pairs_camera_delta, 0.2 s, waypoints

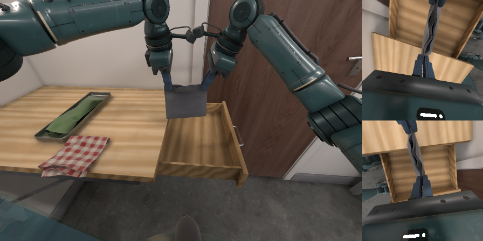R 77 -115 468, -33 61 72, 2 -76 65, 4. L -41 -117 469, 11 65 75, -3 76 -65, 4. Base. Head 2 38. Camera 1181, 0 -79 -61

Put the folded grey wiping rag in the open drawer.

R: position x=+0 y=+0 z=-1 rotation rx=+0.5 ry=+0.0 rz=+0.2 grip=-1 | L: position x=+0 y=+0 z=-1 grip=-1 | base forward=+48 left=-22 turn_left=-1.3 | head pan=+0.1 tilt=+0.0
